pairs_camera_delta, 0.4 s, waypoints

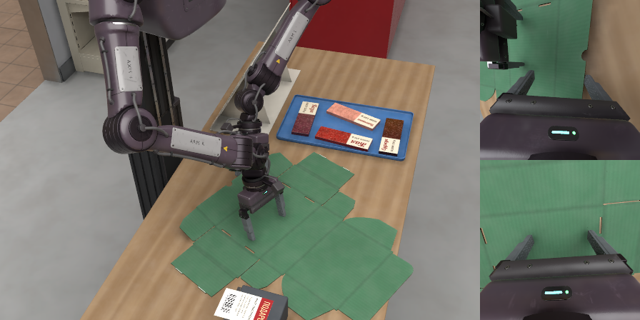R 71 169 1541, 22 86 46, -70 47 -53, 110. L 31 41 1638, 3 98 21, -63 -14 76, 101. Base. Camera 1168, -5 -75 -66

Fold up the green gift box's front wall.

R: position x=-14 y=-1 z=+14 rotation rx=-0.3 ry=-2.1 rz=+0.3 grip=+1 | L: position x=+22 y=-6 z=-31 rotation rx=+2.5 ry=-4.0 rz=+0.8 grip=-1 | base forward=+0 left=+0 turn_left=+0.0
